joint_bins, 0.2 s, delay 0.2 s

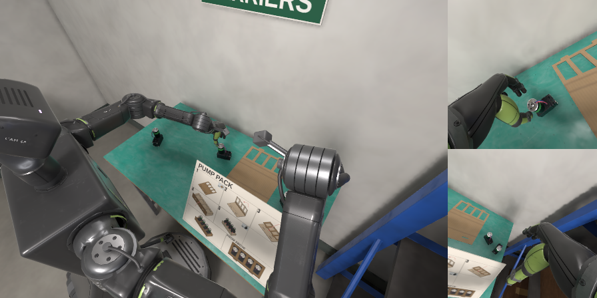R joints 79 68 -31 102 -104 106 -156, 447 -400 1238, 0 0 -100, 100 0 0, 96, tips 15 -12 123, 21 106 124, 4 106 125, -13 107 122, -28 104 102. L joints 76 23 -89 86 41 -82 88, 585 93 923, 0 0 -100, -94 -35 0, 44, tips 15 -17 125, 24 -76 126, 7 -76 126, -10 -40 66, -21 -39 59. Torso joints 463. Base. Camera 152 -463 1675, 41 50 -76, 74 -68 -5

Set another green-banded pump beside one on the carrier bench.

128 128 128 128 128 128 128 255 128 128 128 128 128 128 128 128 128 128 128 128 128 128 128 122 126 125 123 122 133 131 117 128 128 128 128 128 128 128 128 128 128 128 128 128 128 128 128 128 128 128
